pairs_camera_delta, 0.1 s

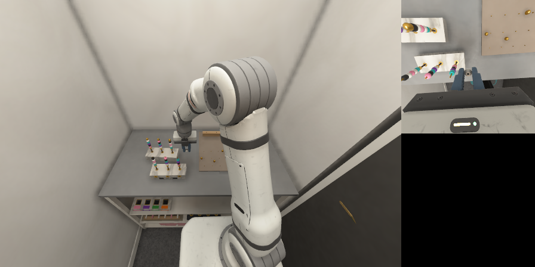R -75 87 729, 1 72 70, 100 -2 1, 17. Base. Camera 1617, 0 -72 -69

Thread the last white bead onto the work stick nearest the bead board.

position x=-38 y=+7 z=-21 rotation rx=-0.1 ry=-0.2 rz=+0.2 grip=-1 | base forward=+0 left=+0 turn_left=+0.0
